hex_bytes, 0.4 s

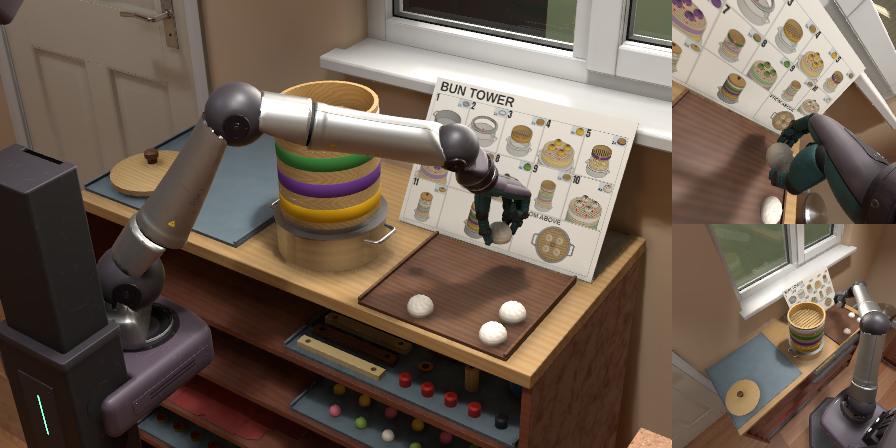R 246 919 1471, 7 100 -7, 75 -1 66, 38, tips 15 19 124, 24 72 125, 7 72 125, -10 41 60, -22 41 54. Base. Camera 1045, -2 52 86, 100 5 0

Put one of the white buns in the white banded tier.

B0A7AE4347B380E4C2C3A7F98108098008008008008008008028117ED800800800800800800
